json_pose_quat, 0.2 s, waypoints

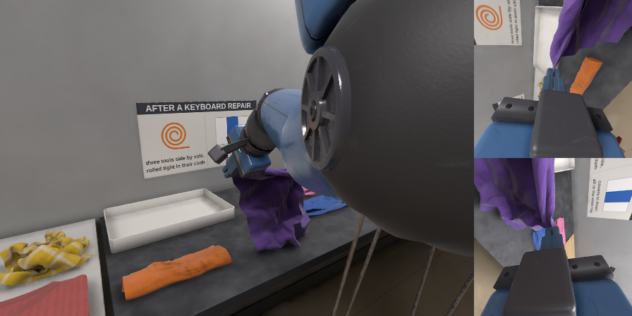R 365 -97 218, 80 -1 -60, 60 -1 80, 3. L 366 149 245, 80 -1 -60, -60 1 -80, 3. Base. Camera -125 424 388, 84 -50 -20, -52 -85 -4
{"right": {"position": [0.365, -0.097, 0.218], "rotation": [0.317, 0.637, 0.627, 0.317], "gripper": 0.003}, "left": {"position": [0.366, 0.149, 0.245], "rotation": [0.314, -0.628, 0.636, -0.320], "gripper": 0.003}, "base": [0.000, 0.000, 0.000]}

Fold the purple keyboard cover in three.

{"right": {"position": [0.388, -0.098, 0.209], "rotation": [0.301, 0.645, 0.635, 0.301], "gripper": 0.004}, "left": {"position": [0.387, 0.148, 0.237], "rotation": [0.300, -0.636, 0.642, -0.304]}}
